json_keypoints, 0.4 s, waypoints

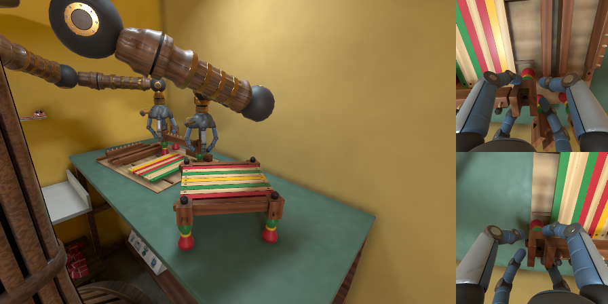R 648 -236 126, 0 0 -100, 86 51 0, 54, tips 0 -33 179, 43 -1 180, -1 41 180, -33 0 179. L 740 54 125, 0 -1 -100, -39 92 -1, 58, tips 0 34 179, 42 1 179, -1 -44 179, -35 0 179. Base. Camera -312 -667 517, 89 27 -37, 31 -95 3
{"right": {"points": [648.1, -236.3, 246.2, 616.2, -254.7, 126.1, 680.2, -217.2, 126.2], "thumb": [0.0, -33.2, 179.1], "index": [43.4, -1.2, 179.9], "middle": [-1.1, 40.6, 180.3], "ring": [-33.1, -0.2, 179.1]}, "left": {"points": [740.0, 55.0, 245.3, 724.2, 89.5, 125.0, 754.8, 18.0, 125.7], "thumb": [0.0, 33.5, 178.8], "index": [41.9, 0.6, 179.4], "middle": [-1.1, -43.9, 179.3], "ring": [-35.0, 0.2, 178.7]}, "base": [0.0, 0.0, 0.000]}

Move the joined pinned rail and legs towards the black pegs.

{"right": {"points": [648.0, -236.5, 245.9, 631.4, -246.1, 125.9, 664.6, -226.6, 125.9], "thumb": [0.0, -4.9, 162.9], "index": [-3.6, 0.1, 153.9], "middle": [0.5, -4.3, 154.0], "ring": [3.9, -0.2, 155.4]}, "left": {"points": [740.3, 55.4, 245.1, 735.9, 63.4, 125.0, 743.7, 45.0, 125.2], "thumb": [0.0, 8.3, 164.8], "index": [-0.3, -0.3, 157.1], "middle": [0.3, -0.8, 157.6], "ring": [1.3, 0.2, 157.6]}}
